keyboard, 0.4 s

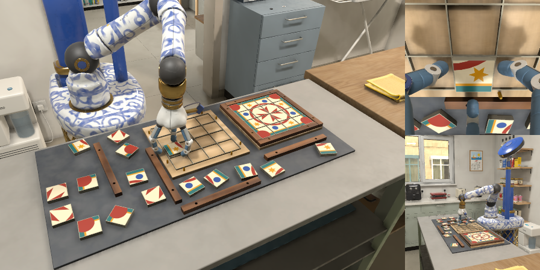R -85 641 779, -5 100 -3, -5 -3 -100, 69, tips 0 -43 146, 38 23 147, -34 20 146. Base. Camera 680, 1 61 79, 100 -1 0

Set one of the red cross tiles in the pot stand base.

> a1 r14 index -1 -1 0 middle -1 0 1
